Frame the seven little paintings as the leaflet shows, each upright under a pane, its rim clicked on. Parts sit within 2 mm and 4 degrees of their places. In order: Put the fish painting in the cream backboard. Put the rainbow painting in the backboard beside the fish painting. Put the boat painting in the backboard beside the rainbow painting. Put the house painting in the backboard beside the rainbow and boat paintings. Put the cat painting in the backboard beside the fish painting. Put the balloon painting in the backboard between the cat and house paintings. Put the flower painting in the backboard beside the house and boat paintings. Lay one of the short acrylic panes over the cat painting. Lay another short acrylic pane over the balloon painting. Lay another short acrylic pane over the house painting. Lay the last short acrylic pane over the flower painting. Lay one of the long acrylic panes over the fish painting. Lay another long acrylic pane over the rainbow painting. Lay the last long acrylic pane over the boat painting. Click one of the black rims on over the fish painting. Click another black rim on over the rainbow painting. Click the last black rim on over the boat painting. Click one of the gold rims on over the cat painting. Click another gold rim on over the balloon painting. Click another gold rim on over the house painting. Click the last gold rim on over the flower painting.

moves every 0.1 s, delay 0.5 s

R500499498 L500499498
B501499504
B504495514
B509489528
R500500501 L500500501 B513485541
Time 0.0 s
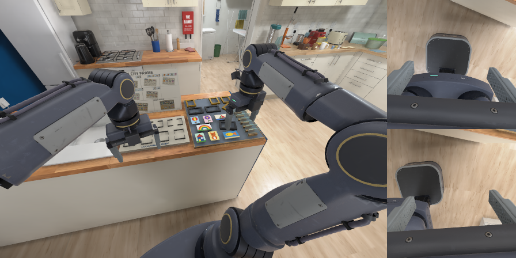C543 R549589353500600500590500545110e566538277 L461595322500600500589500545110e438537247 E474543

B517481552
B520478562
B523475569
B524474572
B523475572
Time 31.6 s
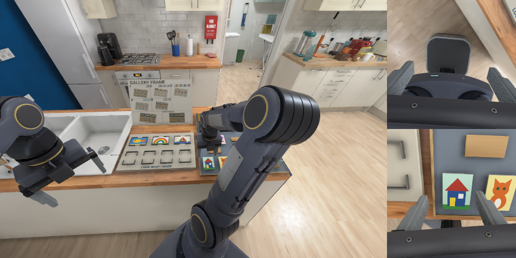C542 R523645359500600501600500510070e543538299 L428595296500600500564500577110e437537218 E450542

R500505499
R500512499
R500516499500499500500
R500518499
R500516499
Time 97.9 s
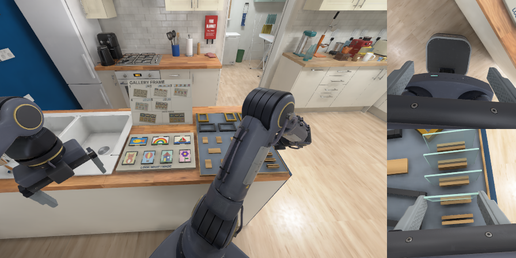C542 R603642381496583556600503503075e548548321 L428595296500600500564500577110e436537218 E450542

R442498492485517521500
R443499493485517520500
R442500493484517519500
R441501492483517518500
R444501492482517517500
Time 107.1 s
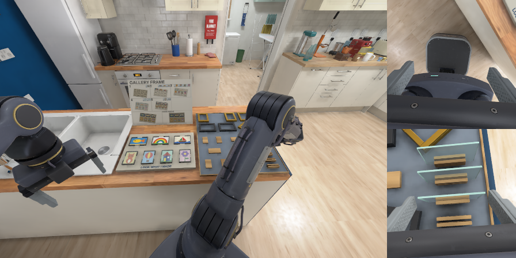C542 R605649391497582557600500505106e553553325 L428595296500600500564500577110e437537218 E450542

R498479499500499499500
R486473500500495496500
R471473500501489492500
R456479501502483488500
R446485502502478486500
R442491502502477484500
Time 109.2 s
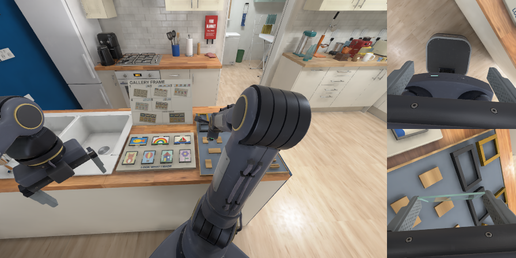C542 R526633393495579562518440578093e534536297 L428595296500600500564500577110e437537218 E450542

R458498500503483488500e544529547
R451500500503481485500e530536559
R445502499503480483500e507537562
R441503498503478482500e487536561
R442503497504478482500e472531552
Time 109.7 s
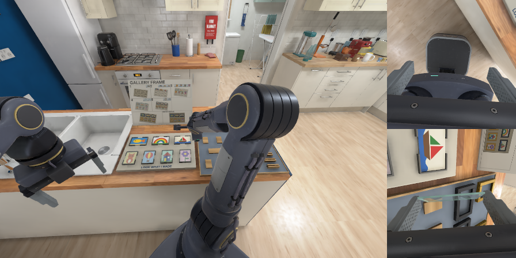C542 R501634393495578563477438575093e542540308 L428595296500600500564500577110e437537218 E450542

R440504496504477481500e461530546
R441505496503478482500e455527536
R440506496503478482500e449526530
R442508496504479482500e448524523
R445510496503480483500e449523516
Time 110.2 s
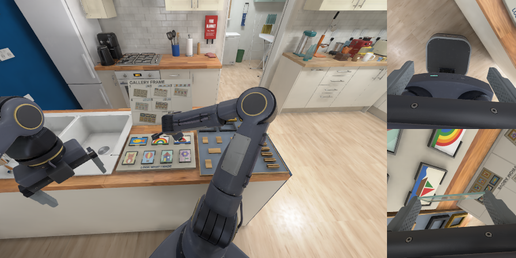C542 R476635393494576564438446558093e547556334 L428595296500600500564500577110e437537218 E450542

R450511496503481484500e452521510
R460514497503484487500e461519506
R469516498502488491500e469517504
R482516498501493495500e480514503
R492513498
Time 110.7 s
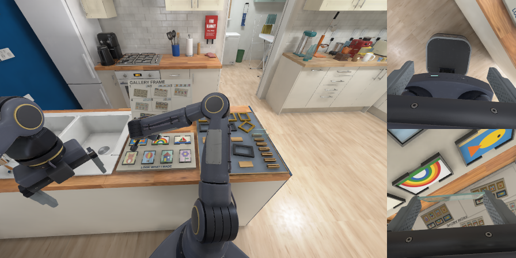C542 R440640391494574567404476518093e515574354 L428595296500600500564500577110e437537218 E450542

R498507499500499500500
hold
R501499499
hold
hold
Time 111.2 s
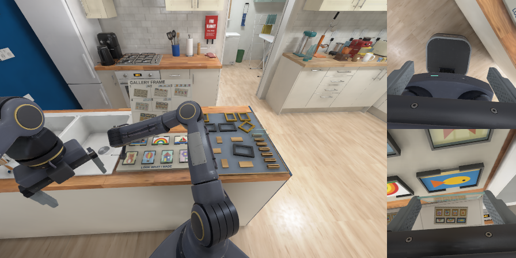C542 R423647390493573568400495495093e502581356 L428595296500600500564500577110e437537217 E450542

hold
hold
R501499498
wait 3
R500501500501500500500
R500503500
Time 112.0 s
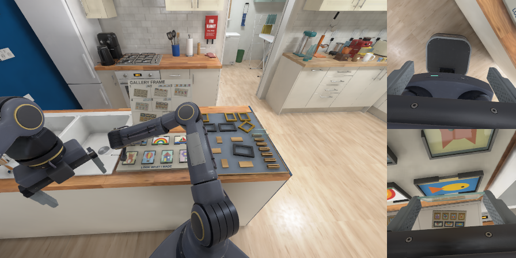C542 R422649390493573568400495495093e501582357 L428595296500600500564500577110e437537218 E450542

R501504499
R501503499
R502502500
R502501501501500499500
R501501500501500498500
R501501500502500497500
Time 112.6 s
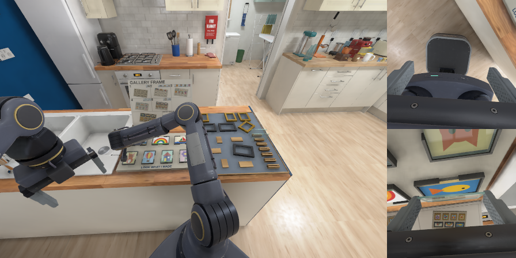C542 R423651391492573568400495494093e501582357 L428595296500600500564500577110e437537218 E450542

R501502499504500497500
R500502499505500498511
R501502499504500499500
hold
hold
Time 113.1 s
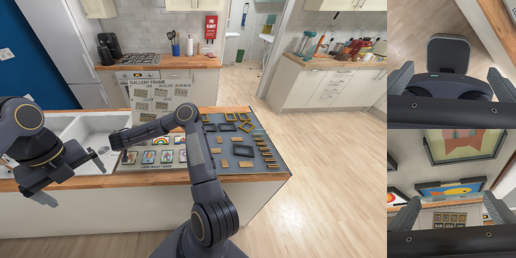C542 R423652391494572569400497494093e500583357 L428595296500600500564500577110e437537218 E450542

R500499499500500500500
hold
hold
hold
R500499499
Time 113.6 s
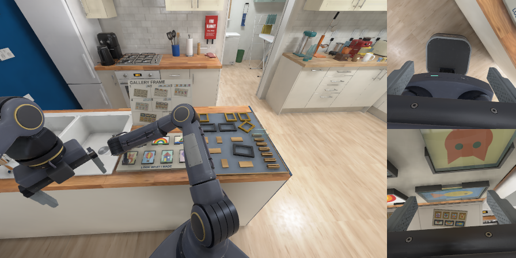C542 R423653391496568573400500494104e498583356 L428595296500600500564500577110e437537218 E450542

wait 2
R501488499
R505478499500502501504e507491498
R519475499499507507500e521487499
R535479500499512513500e535482498
R548483501498516517500e545480496
R555487502497519519500e552479492
R558491502497520520500e553479487
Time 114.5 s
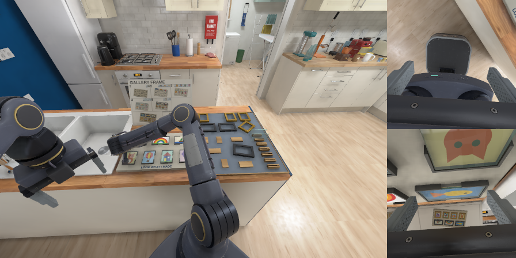C542 R423651391496568573400500494104e498582356 L428595296500600500564500577110e437537217 E450542

R558493501497520520500e551479482
R558493501497520520500e549478475
R558494502497521520500e545476469
R558495501497521519500e540475462
R558495501497521519500e533473456
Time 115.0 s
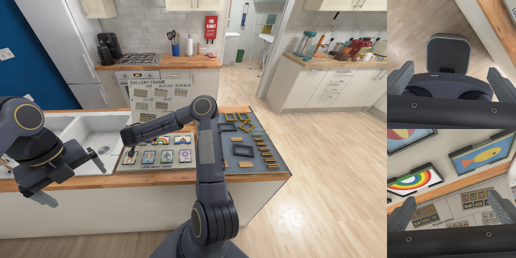C542 R443641392496569572405476518108e518572354 L428595296500600500564500577110e437537218 E450542

R558496501497521519500
R557497501497521519500
R558497501497521519500
R557497501497521518500
R547498500498517515500
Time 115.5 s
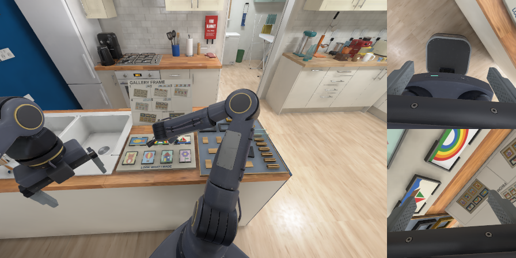C542 R474638394496572569434446552108e544559338 L428595296500600500564500577110e437537218 E450542

R539499500498514512500
R534499500498513511500
R531498501499511510500
R526497501500509508500
R523497500499509507500
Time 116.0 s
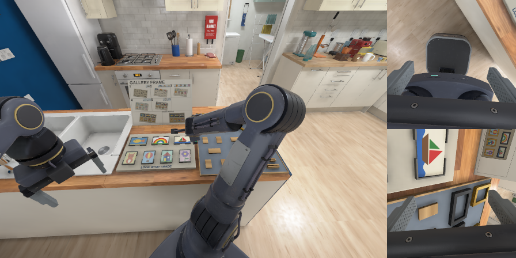C542 R505637395497575566482434573108e544542310 L428595296500600500564500577110e437537218 E450542

R523498499499509507500
R523499499499508507500
R526499499498509508500
R528499499498510509500
R529499499499511509500
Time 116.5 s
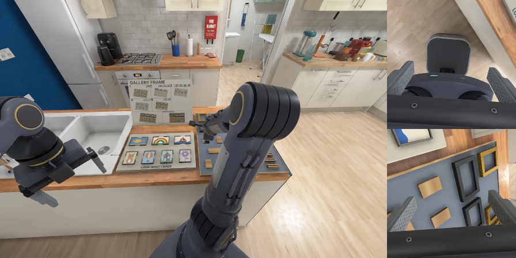C542 R525636396497576565515436575108e535537302 L428595296500600500564500577110e437537218 E450542

R530499499499511509500
R536499500499514511500
R548499501498519514500
R556499501497522516500
R558500501497522518500
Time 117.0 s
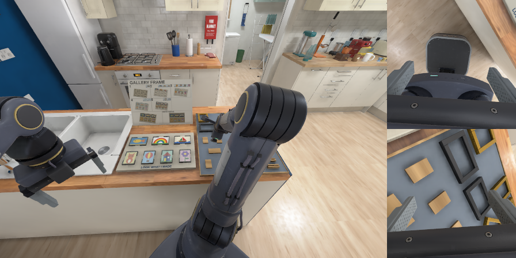C542 R537636397496577563535442573108e537538302 L428595296500600500564500577110e437537218 E450542

R557500501498522517500
R558500501498523517500
R555500500498522516500
R552501500498521515500
R547502500498519513500
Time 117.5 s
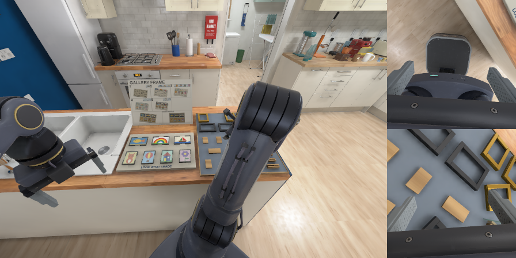C542 R560636398497579561569457559108e539539306 L428595296500600500564500577110e437537218 E450542

R539503500498516511500
R529503500499512508500
R518504500500508504500
R510504499500504502500
hold
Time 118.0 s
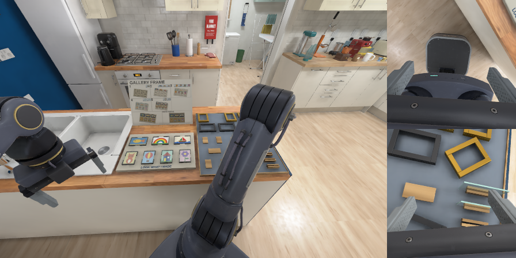C542 R593637399497581558597489521108e548548321 L428595296500600500564500577110e437537218 E450542

hold
hold
hold
hold
R499499500
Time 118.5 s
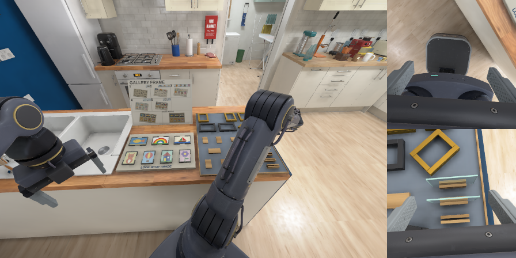C542 R604640400497582557600500505108e552552325 L428595296500600500564500577110e437537218 E450542

hold
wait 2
R500504498
R500510498
R501514499
R501515499500501500500
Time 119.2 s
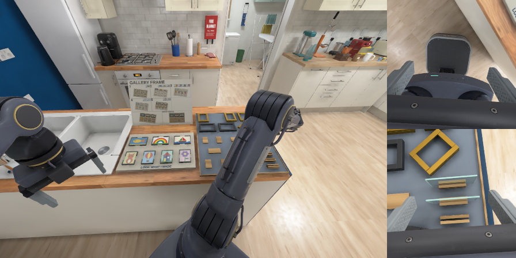C542 R604640400497582557600500505108e552552325 L428595296500600500564500577110e437537218 E450542

R500513498
R499510498
R500506499
R500503499500500500478
R500501499
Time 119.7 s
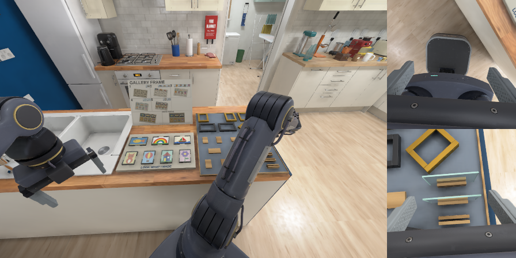C542 R605645400497582557600500505108e553554326 L428595296500600500564500577110e437537218 E450542

hold
hold
hold
hold
R500497499501500500491
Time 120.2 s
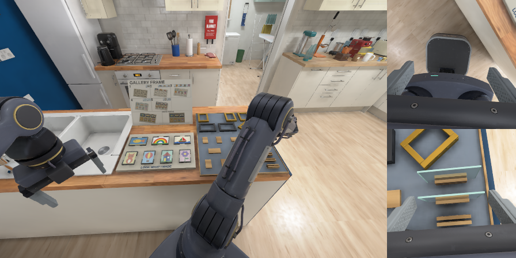C542 R604649400498582557600500504101e555556328 L428595296500600500564500577110e437537218 E450542

R500489498
R498479498500499499500
R486472498500493496500
R472471498501486491500
R457477497502479486500
R447485497502475482500
R443491497502473481500
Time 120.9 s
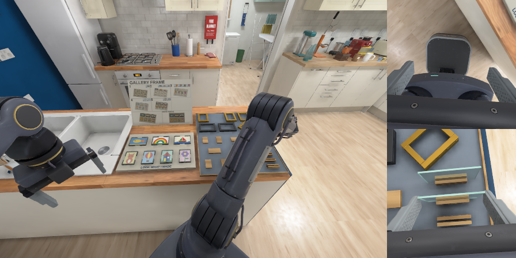C542 R604647400498582558600500504093e554555327 L428595296500600500564500577110e436537218 E450542

R444493497502473481500
R444495496503472481500
R445496496503473481500
R444497496502473480500
R443498496502473480500
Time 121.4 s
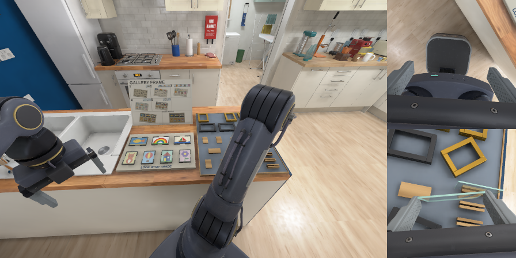C542 R587635399497581559592479533093e544545316 L428595296500600500564500577110e437537218 E450542

R445498496503474481500
R446498497503475481500
R451499497503477483500
R458499497502480485500
R463500497502482487500
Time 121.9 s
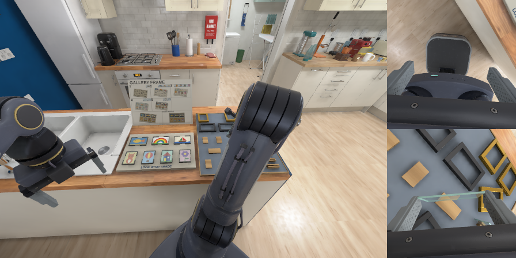C542 R553633397496579561544446572093e538538302 L428595296500600500564500577110e437537218 E450542

R464501497502483487500
R464502497502484487500
R465501497502484487500
R459502497502480484500
R450503497503476481500
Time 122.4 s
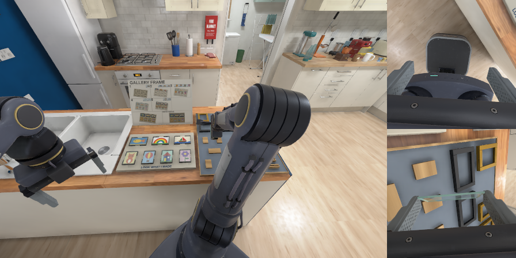C542 R526633396495578563491437577093e536537300 L428595296500600500564500577110e437537218 E450542

R445503498504475479500e524521542
R443503497505474479500e522530553
R445504498505475479500e509533557
R442507497504474478500
R445511496504475479500
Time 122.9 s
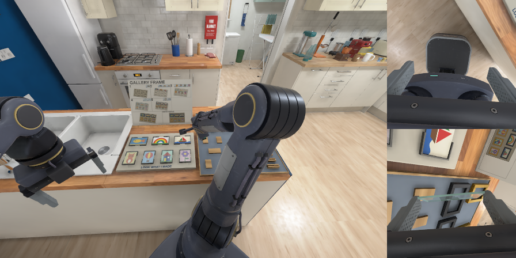C542 R508635395494577563453442567093e538538304 L428595296500600500564500577110e437537218 E450542

R450512496504478481500
R458514496503481483500
R466517496502485486500
R480517497502490492500e481520520
R490516498501495497500
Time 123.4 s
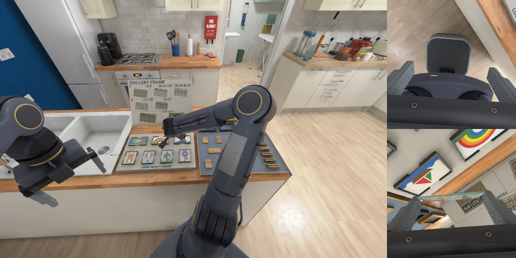C542 R476638394493575566410467528093e544554332 L428595296500600500564500577110e437537218 E450542

R497511499500498499500
hold
hold
hold
R500499498
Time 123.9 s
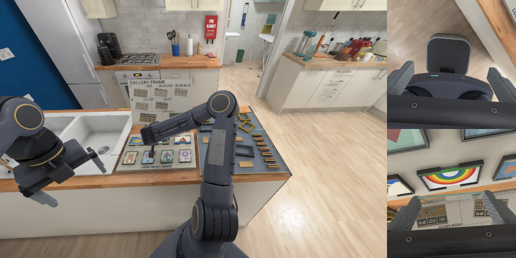C542 R456646392493573568400494496093e529567350 L428595296500600500564500577110e437537218 E450542

hold
R501499497
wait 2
R500501499501500500500
R500502500
R500503499501500500500
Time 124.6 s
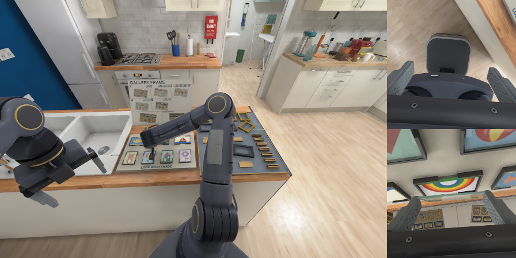C542 R455650392493573568400495495093e528569351 L428595296500600500564500577110e437537218 E450542

R500502499
R501501500
R502500501
R502501500501500498500
R501502499503500496500
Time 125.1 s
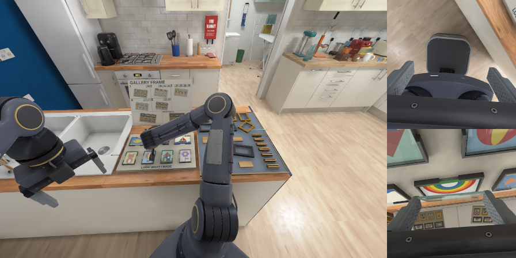C542 R455650392493573568400495494093e528570352 L428595296500600500564500577110e437537218 E450542

R500503499505501497500
R500503499506501498511
R500501499505500499500
R500500499
hold
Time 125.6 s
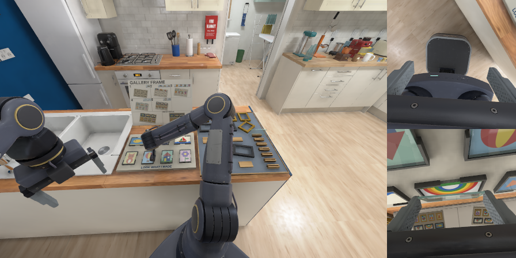C542 R455652393494572569400497494093e526571353 L428595296500600500564500577110e437537218 E450542

hold
hold
hold
hold
R501488499
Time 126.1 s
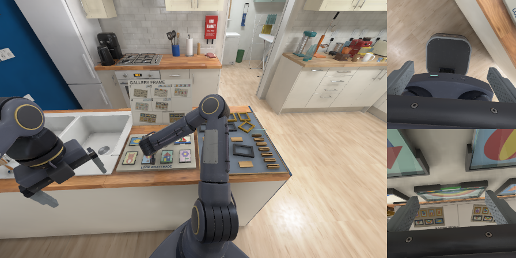C542 R455653393496566575400500495104e523572354 L428595296500600500564500577110e437537218 E450542

R505477499500502502504
R518475500499507508500e522483484
R534478502498513515500e534480478
R546482504497518520500e539476471
R552486504497521523500
R554490504497523524500
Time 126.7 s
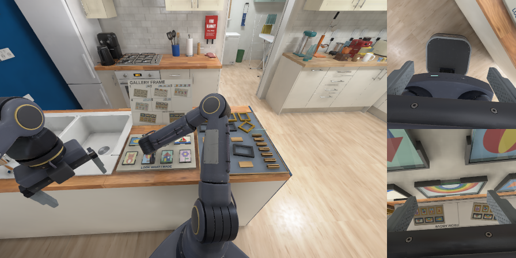C542 R456649393496566575400499496104e525569351 L428595296500600500564500577110e437537218 E450542

R553493504497523523500
R554494505496523523500
R555494505496523523500
R555494504497524523500
R554496504497524522500
